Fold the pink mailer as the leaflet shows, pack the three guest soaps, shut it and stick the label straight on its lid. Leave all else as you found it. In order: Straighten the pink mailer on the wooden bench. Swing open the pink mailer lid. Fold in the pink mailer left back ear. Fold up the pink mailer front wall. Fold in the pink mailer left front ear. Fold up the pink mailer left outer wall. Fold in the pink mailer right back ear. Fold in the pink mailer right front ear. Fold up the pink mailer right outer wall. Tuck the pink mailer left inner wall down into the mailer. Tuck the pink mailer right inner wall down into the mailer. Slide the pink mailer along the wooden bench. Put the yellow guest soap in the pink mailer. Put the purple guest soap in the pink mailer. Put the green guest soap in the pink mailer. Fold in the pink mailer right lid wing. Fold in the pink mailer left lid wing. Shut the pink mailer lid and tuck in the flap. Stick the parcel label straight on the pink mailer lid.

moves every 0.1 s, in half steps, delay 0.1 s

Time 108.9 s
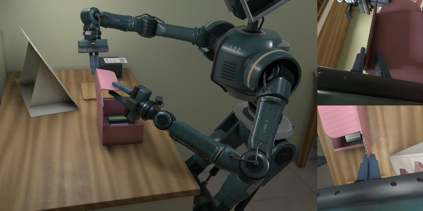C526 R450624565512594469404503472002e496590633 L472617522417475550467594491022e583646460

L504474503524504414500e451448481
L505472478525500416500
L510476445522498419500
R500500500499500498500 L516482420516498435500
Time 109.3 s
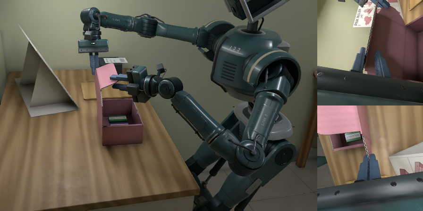C526 R450624565513594469404504472002e496590633 L473611519416523550531594509022e575635455

L518492412506498455505
L510504422499494454500
L497508442495490436500
L486508460493488419500
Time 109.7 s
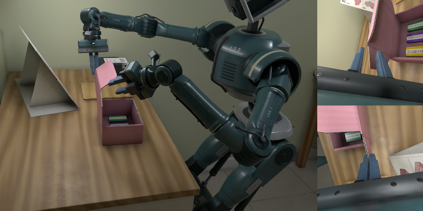C526 R450624565513594469404504472002e496590633 L475610502429552548564575514027e574622449

L484508470492486413500
L485510474490486417500
L486510475489488425500
L488512479492488435500
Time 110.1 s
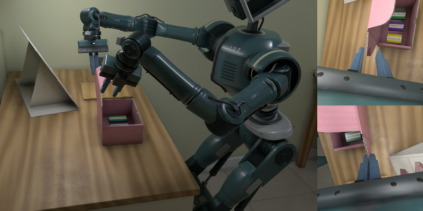C526 R450624565513594469404504472002e496590633 L472611495468586539594527519027e555605457

Re501500502 L492524488494490450500e447444558
L495534498495494465500e465466543
L496526500499496483500
L496510502500498496500
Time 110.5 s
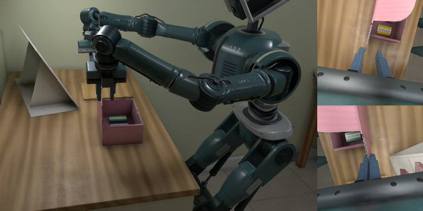C526 R450624565513594469404504472002e496590633 L471615494494594534597497523027e543593469

L499504498
hold
L497504499500500500492
L492514502500504500500
